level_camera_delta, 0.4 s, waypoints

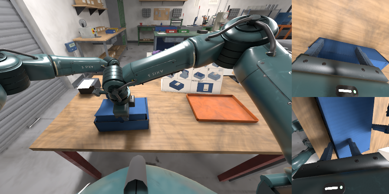R -88 335 291, -2 96 28, -5 -28 96, 48. L -159 379 434, -1 100 -1, 100 1 6, 100. Base. Head -4 40. Camera 447, 0 64 77, 100 0 0

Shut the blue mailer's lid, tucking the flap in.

R500514500466500498499 L500500500500500500500 B500500500
